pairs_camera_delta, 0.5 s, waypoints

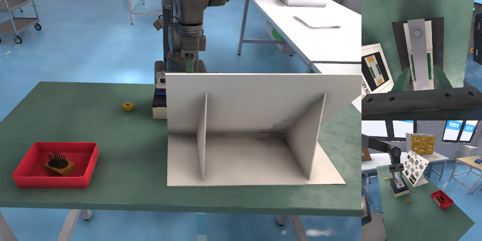R 25 -142 812, -1 81 58, 3 -58 81, 50. Base. Camera 485, 1 -81 -58

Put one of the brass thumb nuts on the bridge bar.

position x=+43 y=-47 z=+3 rotation rx=-0.3 ry=-2.4 rz=-1.7 | base forward=+0 left=+0 turn_left=+0.0
